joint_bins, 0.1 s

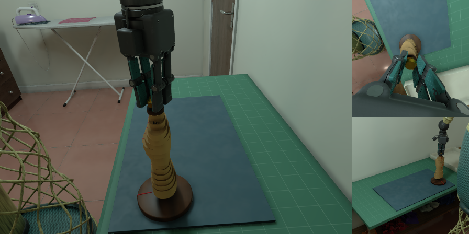R joints 141 13 5 120 151 23 149, 636 -246 299, 1 3 -100, 80 -60 -1, 23. Torso joints 817. Camera 653 -638 498, 5 84 -54, 99 -9 -5

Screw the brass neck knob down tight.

128 128 128 128 128 128 128 86 128
